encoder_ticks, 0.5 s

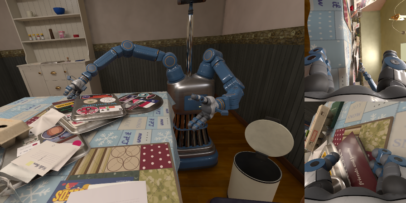R joints 97 48 46 65 -8 10 98, 311 -859 822, 60 -57 -56, -76 -17 -63, 66, tips 0 -45 116, 15 43 117, -16 44 117. L joints 22 118 98 62 124 -31 -76, 648 -186 804, 35 -94 0, 0 0 100, 115, tips 0 72 116, 15 -71 118, -15 -71 118. Torso joints 23. Camera 1192 -394 1092, -92 5 -38, 8 99 -6
3155,2591,2576,2787,1963,2163,3160,66,0,-45,116,15,43,117,-16,44,117,2295,3386,3169,2758,3459,1698,1185,115,0,72,116,15,-71,118,-15,-71,118,23

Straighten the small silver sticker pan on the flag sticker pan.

3206,2447,2568,2957,1986,2111,3172,66,0,-45,116,15,44,117,-15,43,117,2294,3386,3169,2757,3459,1698,1185,115,0,71,116,15,-71,118,-15,-71,118,23
